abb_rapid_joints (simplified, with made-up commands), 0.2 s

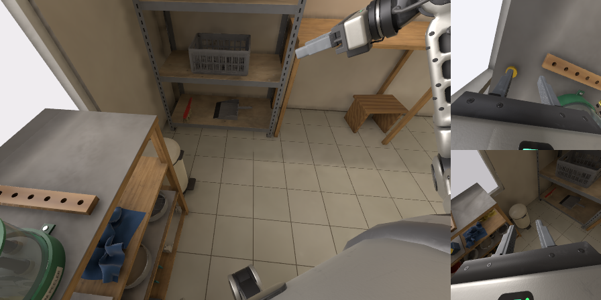R joints 17 55 24 113 -99 85 -12, 461 -376 239, 72 39 -57, 47 -88 -1, 42. L joints 79 62 -73 70 -94 89 -13, 507 452 87, 8 -7 -99, -34 -94 4, 52. Torso joints 326. Base. Head -23 49. Camera 112 -30 416, 60 -25 -76, -39 -92 0
T_ROB_R: MoveAbsJ [16.8,55.2,24.0,113.0,-98.9,85.4,-12.2], v10, fine, tool0;
T_ROB_R: g_MoveTo 41.5;
T_ROB_L: MoveAbsJ [78.7,62.5,-73.4,69.6,-93.6,89.3,-13.5], v10, fine, tool0;
T_ROB_L: g_MoveTo 51.7;
Set_torso [326.2];
Set_base [0.0,0.0,0.0];
Set_head [-22.7,49.2];

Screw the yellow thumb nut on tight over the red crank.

T_ROB_L: MoveAbsJ [78.1,61.1,-75.1,63.4,-96.1,90.6,-15.5], v200, fine, tool0;
Set_base [-0.3,0.0,0.0];
